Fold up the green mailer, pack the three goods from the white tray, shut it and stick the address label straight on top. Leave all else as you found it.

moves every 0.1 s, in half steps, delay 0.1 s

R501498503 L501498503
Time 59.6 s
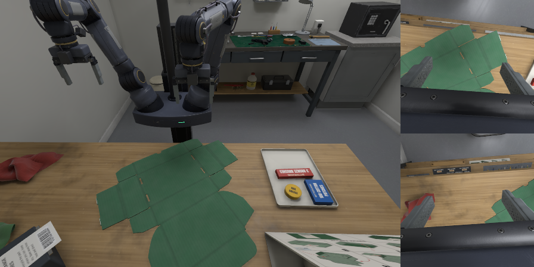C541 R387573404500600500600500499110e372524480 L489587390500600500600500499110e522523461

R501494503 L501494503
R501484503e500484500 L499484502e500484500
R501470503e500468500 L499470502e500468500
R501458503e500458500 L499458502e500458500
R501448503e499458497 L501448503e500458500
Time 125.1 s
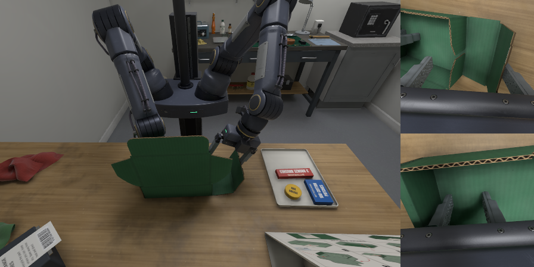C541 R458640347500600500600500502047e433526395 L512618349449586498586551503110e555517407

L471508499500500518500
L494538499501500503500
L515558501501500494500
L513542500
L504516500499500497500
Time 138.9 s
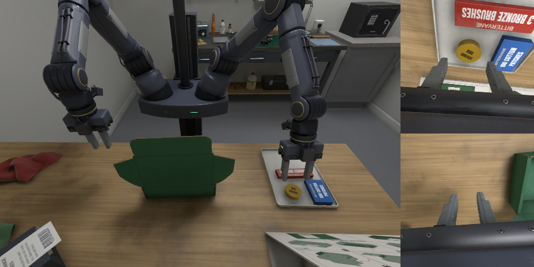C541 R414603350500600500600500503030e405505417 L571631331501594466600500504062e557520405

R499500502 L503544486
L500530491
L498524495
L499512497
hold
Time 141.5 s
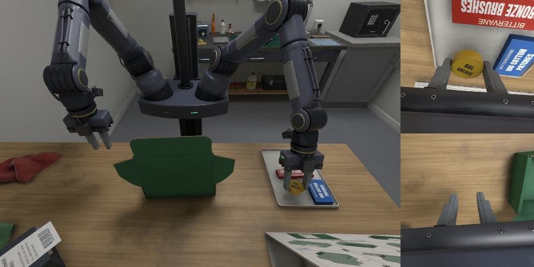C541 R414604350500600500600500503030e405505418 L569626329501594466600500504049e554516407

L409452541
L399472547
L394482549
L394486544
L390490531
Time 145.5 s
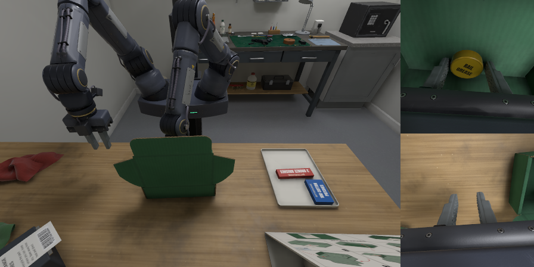C541 R414604350500600500600500503030e405505417 L476639333501594466600500504058e489523401

L500448504
L503406508
L507386513
L515390515500498500500
L550422517500488500500
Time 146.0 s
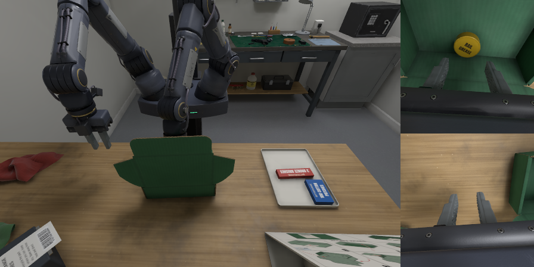C541 R414604350500600500600500503030e405505417 L477619335501594466600500504058e497509411

L586458522500474500497
L606486526500460500500
L613498525501448498500
L613504525501442498497
L613504525500440500500
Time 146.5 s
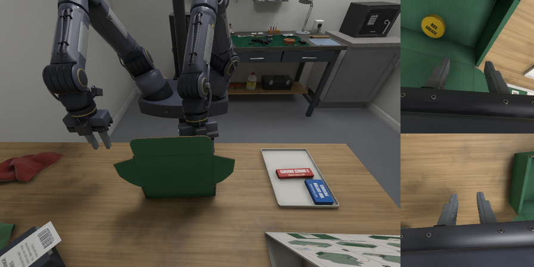C541 R414604350500600500600500503030e405505417 L505612341514594469591500543052e502503417

L612504527500440500497
L615504526500440500500e496508491
L613504525500442500497e498512483
L614506523501442498500e507514474
L613514516501442498500
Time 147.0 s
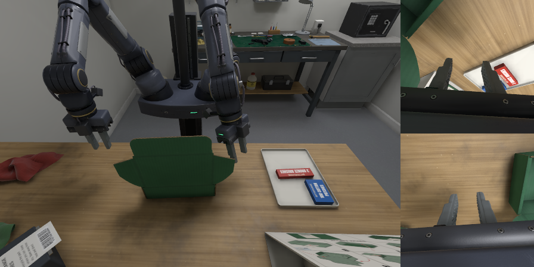C541 R414604350500600500600500503030e405505417 L533613347527594480558500581046e503505414

L611522508500442500500
L610526501500442500500
L608530495500446500500
L608532495500456500500
L603530497498466499500
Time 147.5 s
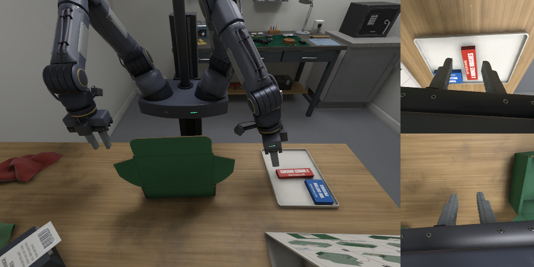C541 R414604350500600500600500503030e405505417 L563620348533594498508500600046e512516399

L563516501498484499500
L518502500
L499496502501500498500
L497498501
hold
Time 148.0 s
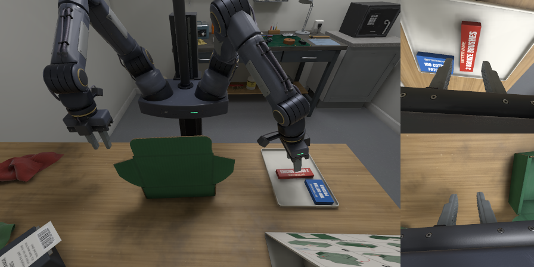C541 R414604350500600500600500503030e405505418 L574623347534594502497500600046e516520395

L502504501
L512532504
L520562506497500501500
L522562505
L516546504
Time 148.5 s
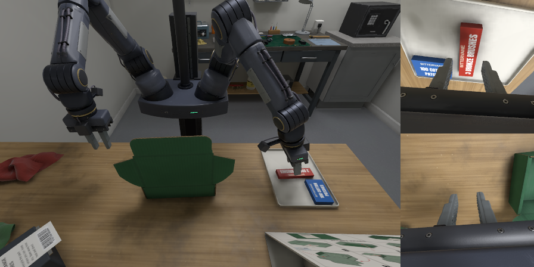C541 R414604350500600500600500503030e405505417 L577632347534594501497500600046e519526390

L510530503
L508522502
L504512502
hold
L501500503500500500497
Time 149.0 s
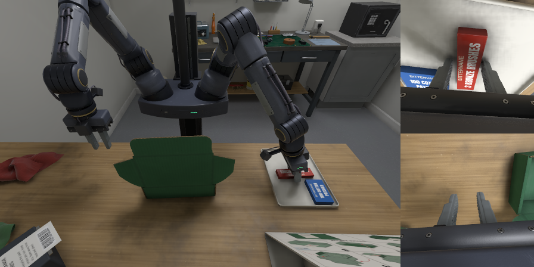C541 R414604350500600500600500503030e405505418 L580639347534594501497500600046e521529388

hold
hold
L499500502500500500497
hold
L500500500498500499497
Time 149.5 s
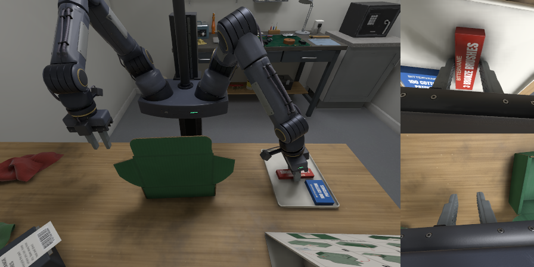C541 R414604350500600500600500503030e405505417 L580639348534594501497500600040e521529388

hold
L500500500500500500497
hold
L500500500500500500497
hold
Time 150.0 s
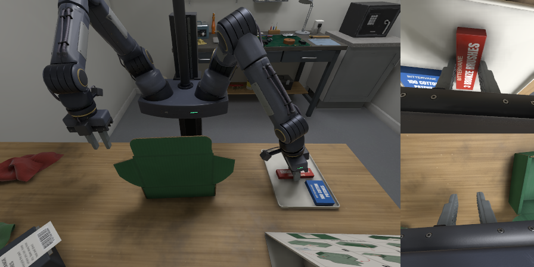C541 R414604350500600500600500503030e405505417 L580639348534594501497500600033e521529388

hold
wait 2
L497448501
L488400501498504499500
L453396503498526499500
L416424502500550500500
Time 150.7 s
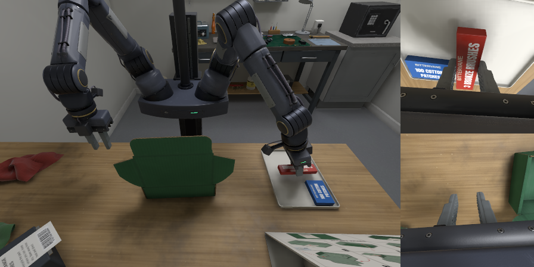C541 R414604350500600500600500503030e405505418 L578626347534594499500501600033e517518396

L391454498500562500500
L384476498500564500500
L377484497500564500500
L380486497500562500500
L380488497500562500500
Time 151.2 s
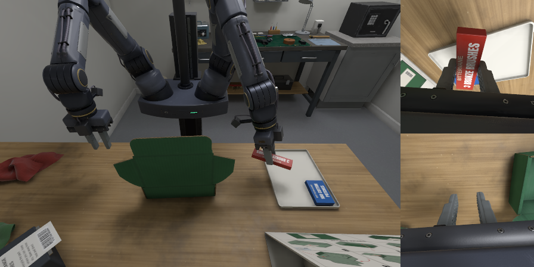C541 R414604350500600500600500503030e405505417 L547616346528594480556501583033e510505412

L377492497500564500500
L379496498500562500500
L377500497500562500500
L380502497500562500500
L382502498502558501500
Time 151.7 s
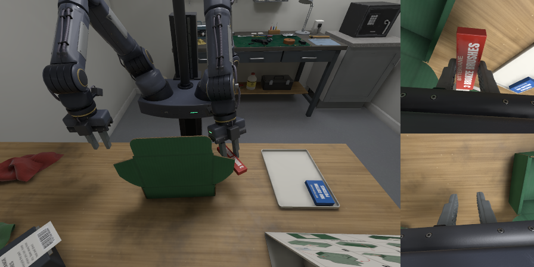C541 R414604350500600500600500503030e405505417 L513615345513594468593500537033e507502417

L379500498500548500500
L379500498500534500500
L375502498499520502500
L376502497
L377502497
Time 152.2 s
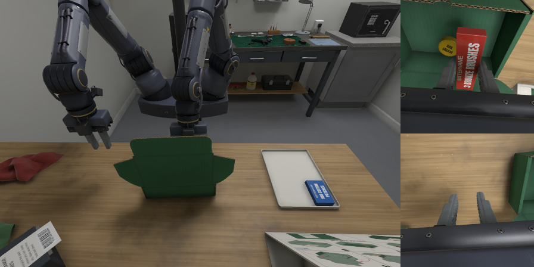C541 R414604350500600500600500503030e405505417 L480616344501594465600500503033e495506417

L388502499
L433500499
hold
hold
L505498503
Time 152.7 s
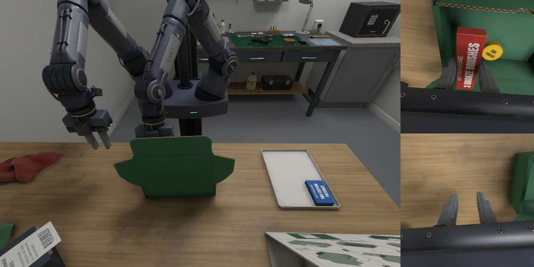C541 R414604350500600500600500503030e405505417 L460617343501594465600500504033e485510418

hold
hold
L500542496
L501584489
L502590492
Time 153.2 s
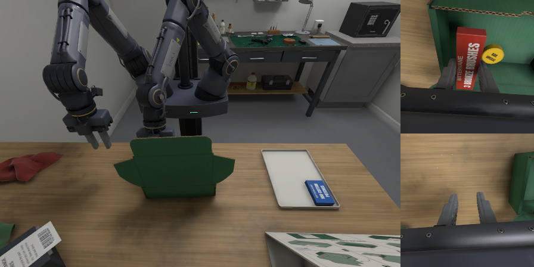C541 R414604350500600500600500503030e405505417 L460628342501594466600500504033e482515413

L503570499500500500500
L503548504
L501528503
L501516503
L502508501500500500510
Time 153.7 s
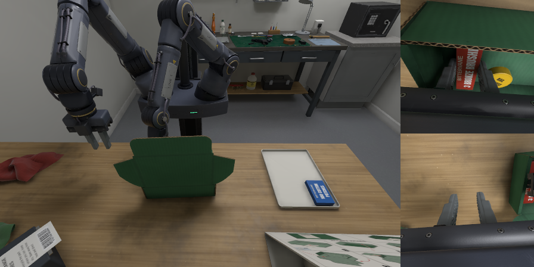C541 R414604350500600500600500503030e405505417 L460638342502594466600500504033e478523409

hold
hold
hold
hold
hold
L502448505
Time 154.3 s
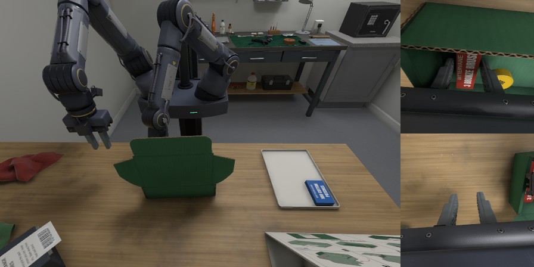C541 R414604350500600500600500503030e405505417 L460639342502594466600500504043e478523409

L502396510
L507376513
L523388512
L562424510
L601462509500500500522
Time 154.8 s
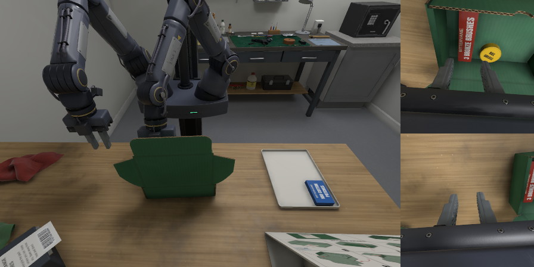C541 R414604350500600500600500503030e405505417 L464613344501594465600500503043e491506419

L619490510
L619500510500502500500
L622502511
L622502511500502500500
L619502510
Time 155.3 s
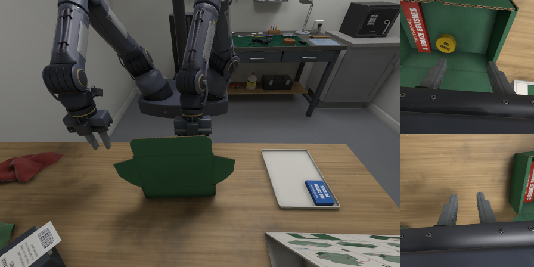C541 R414604350500600500600500503030e405505417 L496611346501594466600500502065e513500420

L622504509501502498500
L622504509
L622502509500502500500
L621504506
L617506500500502500500
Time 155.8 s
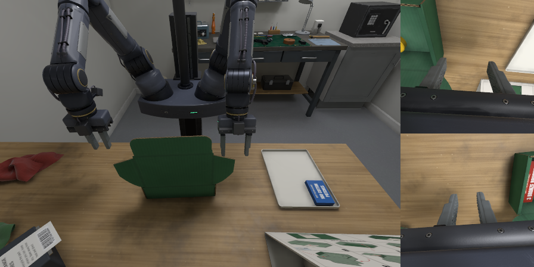C541 R414604350500600500600500503030e405505417 L529613348500594466600500500065e535500422

L616512488
L616516476
L615520469501502498500
L614520467
L613522468498502499500
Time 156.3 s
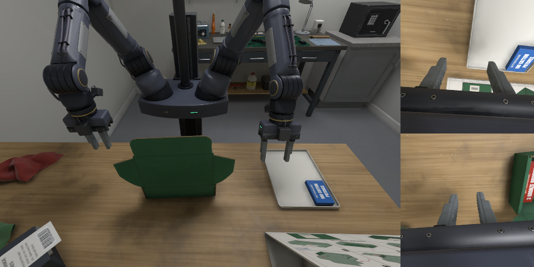C541 R414604350500600500600500503030e405505417 L564618341499594467600500498065e553508417

L613520468
L611520467
L607520467
L563512483500502500500
L518500496
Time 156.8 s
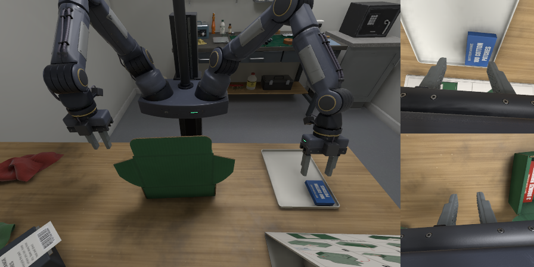C541 R415604350500600500600500503030e405505417 L591623333499594466600500497065e567521411

L497496501498500499500
hold
hold
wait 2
L496496503
L495496502
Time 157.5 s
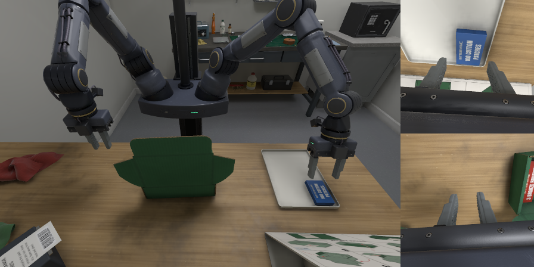C541 R414604350500600500600500503030e405505417 L591623333499594466600500497065e567521411

hold
hold
hold
L502534492
L505566482
